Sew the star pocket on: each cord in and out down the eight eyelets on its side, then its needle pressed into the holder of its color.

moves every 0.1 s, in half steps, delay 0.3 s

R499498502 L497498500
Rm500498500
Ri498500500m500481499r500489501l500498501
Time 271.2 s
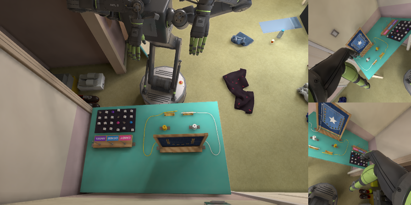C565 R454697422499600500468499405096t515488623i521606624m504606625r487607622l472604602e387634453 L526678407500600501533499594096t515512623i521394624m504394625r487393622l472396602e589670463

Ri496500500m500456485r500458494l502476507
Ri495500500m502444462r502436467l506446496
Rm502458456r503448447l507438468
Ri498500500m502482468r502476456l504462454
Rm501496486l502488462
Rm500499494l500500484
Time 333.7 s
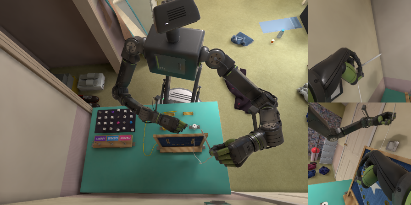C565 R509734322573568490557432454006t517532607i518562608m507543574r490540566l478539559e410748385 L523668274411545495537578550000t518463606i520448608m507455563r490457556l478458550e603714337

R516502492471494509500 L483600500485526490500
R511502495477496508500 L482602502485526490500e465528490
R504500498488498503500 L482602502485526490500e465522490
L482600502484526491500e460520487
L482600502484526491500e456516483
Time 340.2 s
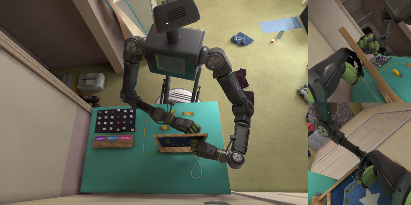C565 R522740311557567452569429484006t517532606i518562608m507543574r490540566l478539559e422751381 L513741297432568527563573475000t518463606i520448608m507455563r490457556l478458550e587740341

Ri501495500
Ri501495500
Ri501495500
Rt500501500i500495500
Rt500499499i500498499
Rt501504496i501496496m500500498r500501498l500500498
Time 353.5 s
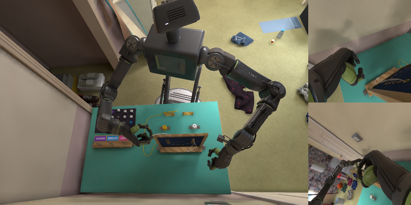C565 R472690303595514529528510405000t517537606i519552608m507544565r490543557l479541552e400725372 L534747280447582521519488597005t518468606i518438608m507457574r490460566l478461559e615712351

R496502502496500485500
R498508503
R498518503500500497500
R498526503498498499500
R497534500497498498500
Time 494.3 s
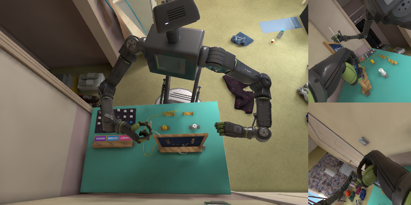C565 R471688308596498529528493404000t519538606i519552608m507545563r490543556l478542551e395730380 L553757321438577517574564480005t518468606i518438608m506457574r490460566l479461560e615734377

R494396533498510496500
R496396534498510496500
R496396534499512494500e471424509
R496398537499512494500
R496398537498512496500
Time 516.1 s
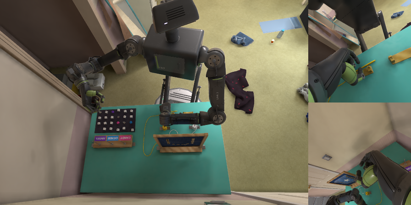C565 R414685336590530467460522411006t518532606i518562608m506543574r490540566l479539560e374724424 L485799368505600508505508400005t518468606i518438608m506457574r490460566l479461560e554748337

L503508502
L503510502
L502510501
L502496501
hold
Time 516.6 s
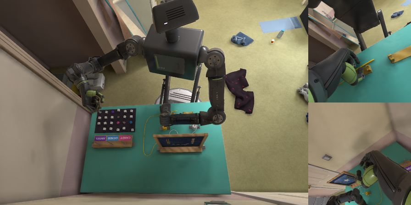C565 R414685336590530467460522411006t518532606i518562608m506543574r490540566l479539560e374724424 L485801368505600508505508400005t518467606i518438608m506457574r490460566l479461560e554749338

L502498501t500501501
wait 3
L502500504
L502502511500500503500
L502502518
L502502521
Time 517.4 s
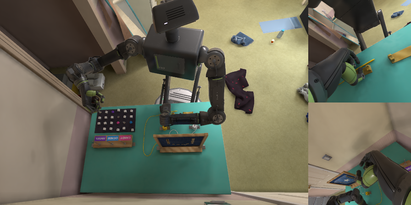C565 R414686336590530467460522411006t518532606i518562608m506543574r490540566l479539560e374724424 L485801368505600508505508400006t518468606i518438608m506457574r490460566l479461560e554749338

L501502523t499500501
L502500521
L502500514
L503500500
L501502491
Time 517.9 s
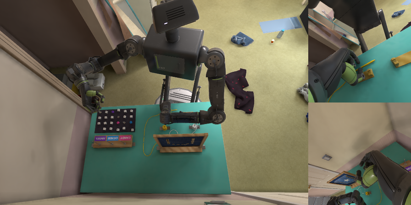C565 R414685336590530467460522411006t518532606i518562608m506543574r490540566l479539560e374724424 L485801372504600508505508400006t518468606i518438608m506457574r490460566l479461560e554750339

Lt501500500
L502502497t501497500i501505500
Lt500497500
Li501505500
Li500505500
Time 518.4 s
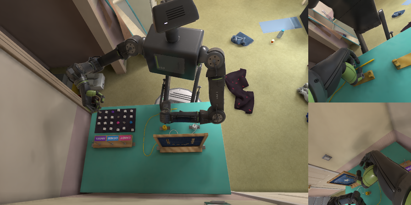C565 R414685336590530467460522411006t518532606i518562608m506543574r490540566l479539560e374724424 L485802373504600508505508400004t517466606i518438608m506457574r490460566l479461560e554750339

L503502502i500505500
Lt500503501i500505500
Lt500501500i500502499
Lt501497499i501503498m500500498r500500497l500500498
L503504500m500500497
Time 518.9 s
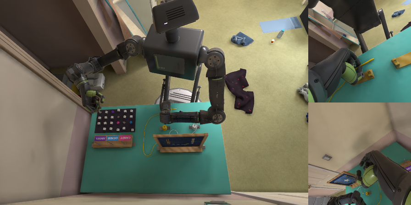C565 R414685336590530467460522411006t518532606i518562608m506543574r490540566l479539560e374724424 L485802372504600508505508400000t517463606i519445608m506457574r490460566l479461560e554750339

Li501503499m500500497l501500497
Lt500497499i500503498m500500497r500500497
Li500504498m500500497l501499497
Lm500500497r500500497
Lm500500497r500500497l500500498
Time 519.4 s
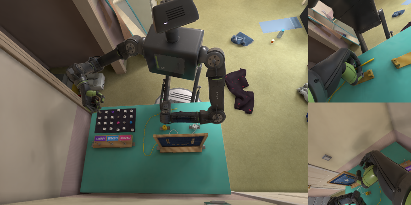C565 R414686336590530467460522411006t518532606i518562608m506543574r490540566l479539560e374724424 L485802372504600508505508400000t518463606i519447608m506456570r491460563l479461557e554750339

L503504502m500500497l500500498
hold
Lm500499498r499499499l500499499
hold
hold
Lr500499499l500499499
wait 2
L502494501t501496499i501504498r500499500
L502486501t501492497i501507496
L502480501t501490495i502509494m500500499r500499499
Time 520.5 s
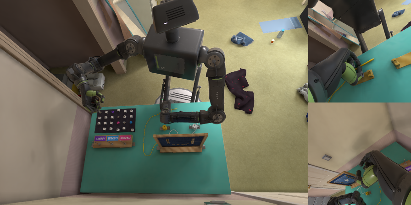C565 R414686336590530467460522411006t518532606i518562608m506543574r490540566l479539560e374724424 L485802372504600508505508400000t517463605i519448608m507455565r490459558l478459552e554750339

L503474502i502510494l500500499
L502460501r499499498l500499499
L503444500t501490495m500500499
L503422500
L502408501
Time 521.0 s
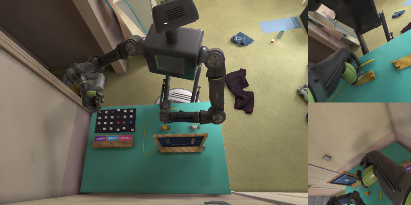C565 R414686336590530467460522411006t518532606i518562608m506543574r490540566l479539560e374724424 L485797372504600508505508400000t518462606i519448608m507455564r490458557l478459552e555749338

L500408503
L500416503
L502434501
L503456500
L503478500
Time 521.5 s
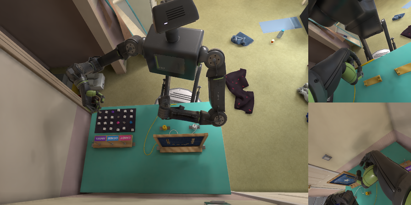C565 R414685336590530467460522411006t518532606i518562608m506543574r490540566l479539560e374724424 L485778372504600508505508400000t518462606i520448608m507455563r489457556l478458551e553744333

L502492501
hold
hold
hold
B500500501
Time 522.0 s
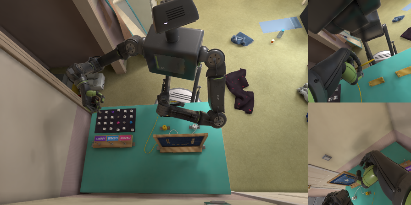C565 R414686336590530467460522411006t518532606i518562608m506543574r490540566l479539560e374724424 L485768372504600508505508400000t518462606i520448608m507455563r489457556l478458551e551740330

B500500507
B500500518
B500500532
B501500545
B501500555
B501500563
B501500570
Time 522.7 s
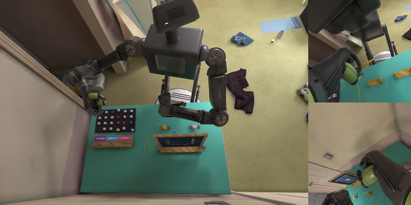C565 R418686332591530472465522409006t518532606i518562608m506543574r490540566l479539560e374724418 L488768371504600509510508401000t518462606i520448608m507455563r489457556l478458551e556741333

B501500574
B500500575
B500500574
B501499570
B501499564
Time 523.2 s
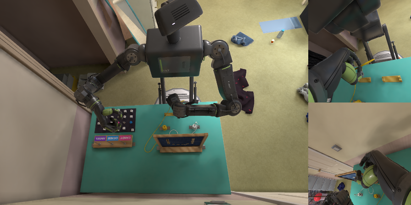C565 R442686313595530495488522403006t518532606i518562608m506543574r490540566l479539560e378724386 L500768369502600509534508406000t518462606i520448608m507455563r489457556l478458551e575741348

B501500555
B501500545
B500500533
B500500521
hold
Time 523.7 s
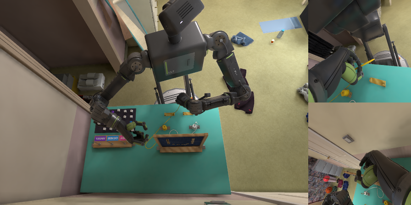C565 R470686301593530520513522403006t518532606i518562608m506543574r490540566l479539560e390724356 L512768370499600510557508418000t518462606i520448608m507455563r489457556l478458551e590741369

hold
B500500500
hold
hold
R502496501506500502500 L484490501504492501500
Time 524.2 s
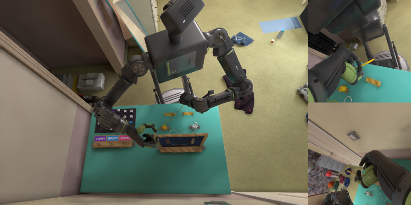C565 R479685300592530526520522405006t518532606i518562608m506543574r490540566l479539560e394724348 L516768371499600509562508422000t518462606i520448608m507455563r489457556l478458551e593741375

R500496500512500504500 L462482498508480503500
R500496497514500505500 L440470494514470505500
R501496496515500506500 L427458489521462505500
R500498493520500507500 L422446486525456506500
R500496493524502507500 L425436481527454507500
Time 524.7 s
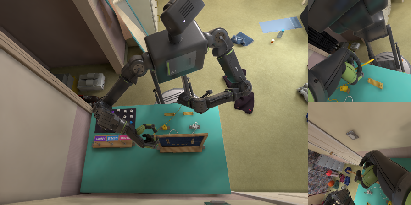C565 R479685299591530528519528406006t518532606i518562608m506543574r490540566l479539560e394721346 L510765370496599513570512429000t518462606i520448608m507455563r489457556l478458551e589742373

R503496492526502509500 L433426477529454508500
R505498489526502509500 L442420471530454509500
R508500489527502510500 L454416467532456510500
R511502488527502510500 L465414463535458510500
R515510486527504510500 L479412458538458512500
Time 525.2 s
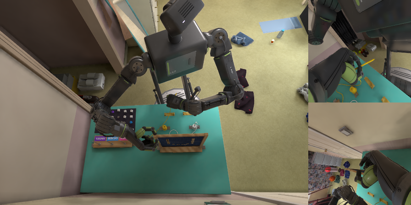C565 R478685297590530532516546413006t518532606i518562608m506543574r490540566l479539560e395716342 L491750366483593532589528464000t518462606i520448608m507455563r489457556l478458551e581742369

R516520484526504511500 L489410453538460512500
R518526486526504511500 L502412450538462512500
R519530487526506509500 L512416445540464513500
R518540488526506509500 L525422441541464515500
R514548490526508509500 L536426440543466516500
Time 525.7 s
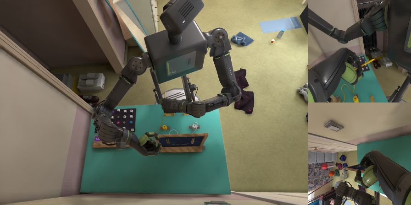C565 R481689292588529538507570429006t518532606i518562608m506543574r490540566l479539560e403711333 L481724353456574551590541517000t518462606i520448608m507455563r489457556l478458551e577739365

R510552493524508507500 L548434436543468516500
R509552494523508509500 L554442435543470516500e547478504
R505552496523510509500 L562452434541470515500e553476508
R503554500523510509500 L572462433540472516500
R499552504521510508500 L576472434540474519500
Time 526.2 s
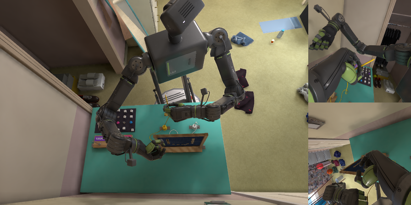C565 R484700288589526539498585447006t518532606i518562608m506543574r490540566l479539560e406713332 L487705338433547557574537556000t518462606i520448608m507455563r489457556l478458551e581737365

R498548506519508508500 L580482436542476517500
R497546505517508507500 L585492440540476516500
R497542505517508507500 L587500444539478518500
R495534507514508505500 L582508450534480517500
R495526507511506505500 L575512457531482515500
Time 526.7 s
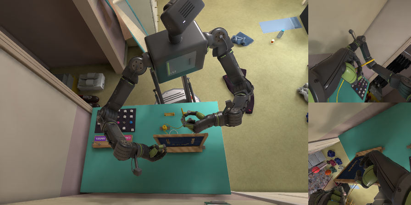C565 R485714287590525536488593466006t518532606i518562608m506543574r490540566l479539560e406717333 L506694318414514549551518584000t518462606i520448608m507455563r489457556l478458551e592735369

R497520505509504504500 L558512470523486512500
R498516506508504503500 L540508482514490508500
L520502492508496503500
R500500503
L500498503500500500500
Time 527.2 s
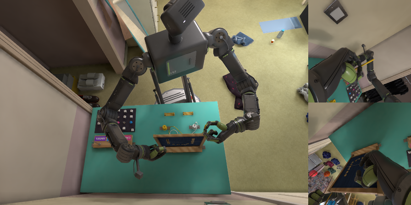C565 R483724288591525534481596479006t518532606i518562608m506543574r490540566l479539560e405719335 L526696304406488533534496594000t518462606i520448608m507455563r489457556l478458551e599737376

hold
R502498504
hold
hold
hold
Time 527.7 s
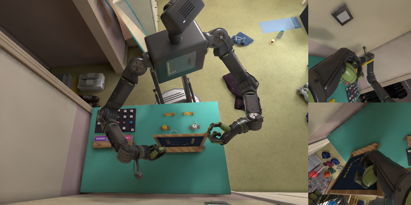C565 R483725288591525533481596481006t518532606i518562608m506543574r490540566l479539560e405720335 L528696302406486531532493595000t518462606i520448608m507455563r489457556l478458551e599737376

hold
hold
hold
hold
hold
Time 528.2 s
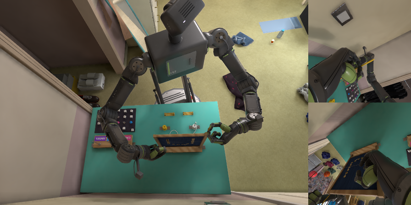C565 R483725288591525533481596481006t518532606i518562608m506543574r490540566l479539560e405720335 L528696302406486531532493595000t518462606i520448608m507455563r489457556l478458551e599737376

hold
hold
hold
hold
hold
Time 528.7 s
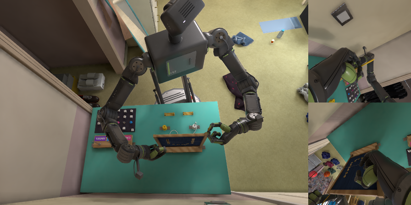C565 R483725288591525533481596481006t518532606i518562608m506543574r490540566l479539560e405720335 L528696302406486531532493595000t518462606i520448608m507455563r489457556l478458551e599737376

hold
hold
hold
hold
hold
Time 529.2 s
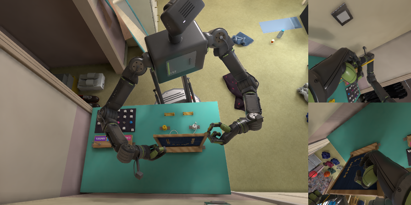C565 R483725288591525533481596481006t518532606i518562608m506543574r490540566l479539560e405720335 L528696302406486531532493595000t518462606i520448608m507455563r489457556l478458551e599737376

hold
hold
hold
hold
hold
